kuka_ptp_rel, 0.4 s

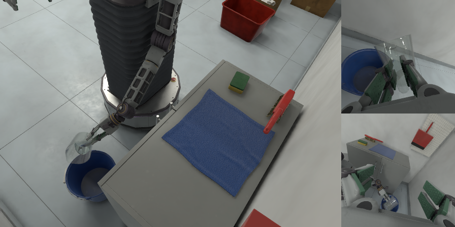R joints 35 41 -27 122 99 -64 139, 488 -21 1082, 8 92 -37, 99 -3 14, 112. L joints -1 -5 12 65 -112 28 -40, 588 214 491, 79 -31 -52, 13 -75 65, 20. Torso joints 301. Camera 805 794 1563, -47 -29 -83, -63 78 8

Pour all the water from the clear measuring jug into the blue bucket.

L: PTP_REL {A1 0.52, A2 -0.29, A3 -1.88, A4 2.97, A5 -17.29, A6 1.85, A7 32.04}
L: GRIP(0.0)
